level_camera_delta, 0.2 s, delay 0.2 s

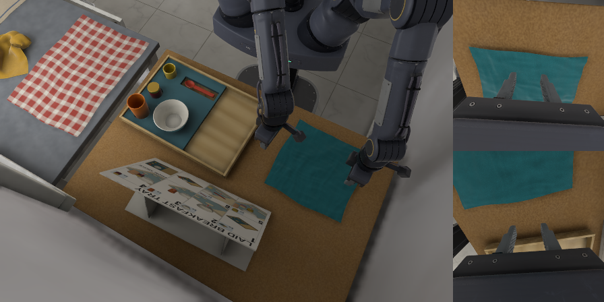R 103 930 408, 0 100 0, -59 0 -81, 45. L 350 947 294, -2 100 1, -50 0 -86, 45. Base. Camera 1792, -3 93 37, 100 3 0

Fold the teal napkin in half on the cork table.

R562526490499489500500 L517514488499500498500
